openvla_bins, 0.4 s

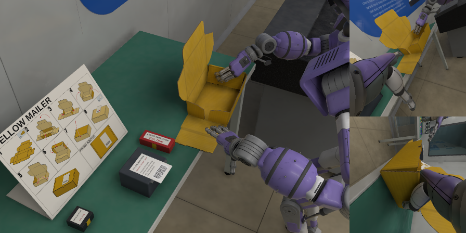R 196 -170 1593, -70 27 66, -41 60 -69, 26, tips 13 26 124, 21 67 125, 4 67 125, -13 68 121. L 173 127 1237, -5 60 80, 35 76 -55, 96, tips 4 12 121, 27 -143 97, 4 -153 102, -18 -147 95. Base. Camera 1821, -1 -72 -69

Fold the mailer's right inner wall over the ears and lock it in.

128 128 128 128 128 128 26 128 129 128 127 127 128 128 128 128 128 128 128 128 128 128 128 128 128 255 128 128 128 128 128 128 128 128 128 128 128 128 128 128 128
